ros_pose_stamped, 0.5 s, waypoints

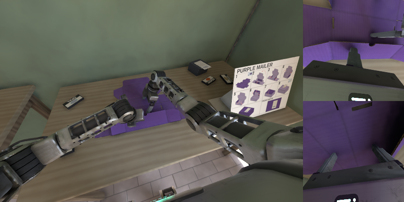R 550 -101 798, 1 34 -94, -100 0 0, 109. L 435 -22 822, 33 -18 -93, -18 -98 13, 0. Base. Head -15 49. Camera 112 -20 1330, 64 -17 -75, -26 -97 0
right_pose: {position: {x: 0.5499, y: -0.1007, z: 0.7975}, orientation: {x: -0.695, y: 0.698, z: 0.122, w: 0.125}}
right_gripper: {position: 0.1087}
left_pose: {position: {x: 0.4354, y: -0.0219, z: 0.8224}, orientation: {x: 0.978, y: -0.079, z: 0.175, w: 0.078}}
left_gripper: {position: 0.0000}
base: {forward: 0.0000, left: 0.0000, turn_left: 0.000}
head: {pan: -0.262, tilt: 0.849}

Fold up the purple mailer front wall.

right_pose: {position: {x: 0.5465, y: -0.0998, z: 0.7874}, orientation: {x: -0.696, y: 0.697, z: 0.120, w: 0.125}}
right_gripper: {position: 0.1100}
left_pose: {position: {x: 0.4380, y: -0.0122, z: 0.8524}, orientation: {x: 0.981, y: -0.060, z: 0.169, w: 0.072}}
base: {forward: 0.0001, left: -0.0001, turn_left: 0.000}
